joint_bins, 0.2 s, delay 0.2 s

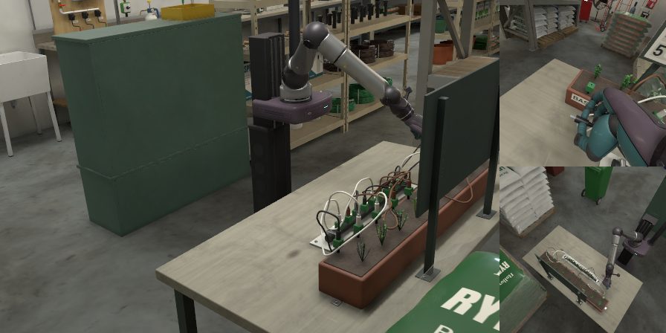R joints 37 54 44 95 -25 9 10, 637 54 148, -3 38 -92, 100 8 0, 0, tips 18 36 106, 19 57 108, 7 45 62, -10 43 56, -22 42 51. Torso joints 736. Base. Camera 1423 -1751 845, -64 67 -38, 74 67 -6

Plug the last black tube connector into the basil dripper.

122 122 130 123 119 140 115 0 128 128 128 128 128 128 128 128 128 128 128 128 128 128 128 128 128 128 128
